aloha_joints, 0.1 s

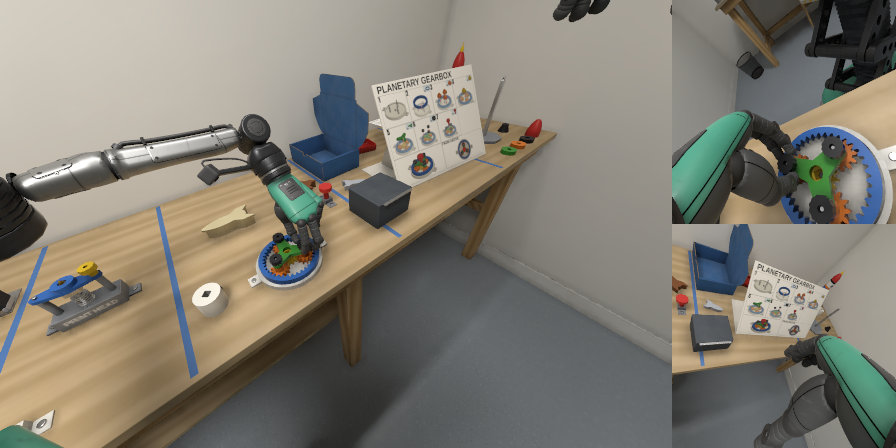R joints 136 41 -71 92 -90 101 -137, 520 -141 388, 0 1 -100, 99 16 0, 96, tips 15 -12 123, 21 106 124, 4 106 125, -13 107 122, -28 104 102. L joints 116 55 -103 91 132 -82 -86, 498 197 54, 0 2 -100, 46 89 2, 21, tips 15 -30 124, 25 -65 125, 7 -67 126, -10 -43 56, -22 -41 51. Torso joints 142. Base. Camera 204 24 386, 72 23 -66, 25 -97 -7
[2.021, 0.958, -1.806, 1.586, 2.307, -1.427, -1.504, 0.22, 0.015, -0.030, 0.124, 0.025, -0.065, 0.125, 0.007, -0.067, 0.126, -0.010, -0.043, 0.056, -0.022, -0.041, 0.051, 2.378, 0.724, -1.244, 1.599, -1.576, 1.755, -2.397, 1.00, 0.015, -0.012, 0.123, 0.021, 0.106, 0.124, 0.004, 0.106, 0.125, -0.013, 0.107, 0.122, -0.028, 0.104, 0.102, 0.142, 0.000, 0.000, 0.000]

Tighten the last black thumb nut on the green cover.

[2.104, 1.124, -1.870, 1.789, 2.225, -1.140, -1.077, 0.32, 0.015, -0.024, 0.124, 0.024, -0.070, 0.125, 0.007, -0.071, 0.125, -0.010, -0.042, 0.059, -0.022, -0.040, 0.053, 2.387, 0.720, -1.241, 1.591, -1.575, 1.762, -2.399, 1.00, 0.015, -0.012, 0.123, 0.021, 0.106, 0.124, 0.004, 0.106, 0.125, -0.013, 0.107, 0.122, -0.028, 0.104, 0.102, 0.139, 0.000, 0.000, 0.000]
